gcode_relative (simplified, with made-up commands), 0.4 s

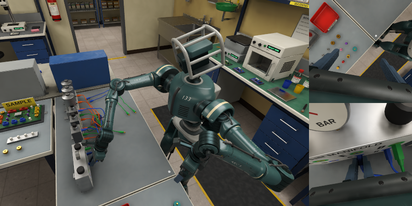R 623 -81 53, 49 -10 -87, -17 -99 2, 14. L 328 316 293, 9 -24 -97, -93 -36 0, 110. Base. Camera 663 571 940, -44 -65 -62, -84 54 3

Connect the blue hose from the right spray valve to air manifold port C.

T1 G91 G1 X-18.5 Y2.3 Z-0.2 A0.0 B-1.3 C0.3 S0.0
M100 (base) 1.0 0.0 0.0
